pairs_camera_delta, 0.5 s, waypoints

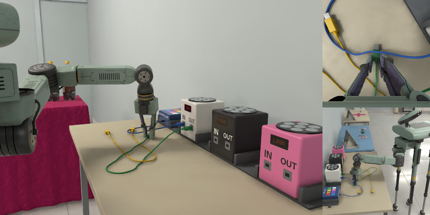R -51 105 1167, 6 94 35, 96 4 -28, 16. Base. Camera 340, 0 -98 -18

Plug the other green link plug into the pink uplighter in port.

position x=-11 y=-7 z=-41 rotation rx=-0.2 ry=+0.7 rz=+0.3 grip=-16 | base forward=+0 left=+0 turn_left=+0.0
